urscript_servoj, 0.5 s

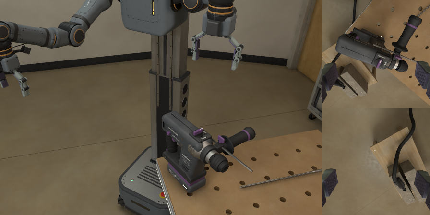R joints 56 0 60 0 -116 0, 641 -216 241, 0 0 -100, 0 100 0, 106. L joints 5 119 103 119 -88 11, 414 442 419, 0 0 -100, 0 100 0, 106. Torso joints 877. Camera 1157 708 802, -71 -42 -57, -51 86 0
servoj([0.9801, 0.0001, 1.0389, -0.0008, -2.0175, -0.0008]) # right
rq_move(0) # right
servoj([0.0804, 2.0719, 1.7951, 2.0749, -1.5407, 0.1954]) # left
rq_move(0) # left
set_torso([0.877])

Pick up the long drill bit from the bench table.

servoj([0.9816, -0.0025, 1.0369, -0.0038, -2.0177, -0.0002]) # right
servoj([0.0774, 1.9806, 1.7078, 1.9916, -1.5271, 0.3359]) # left
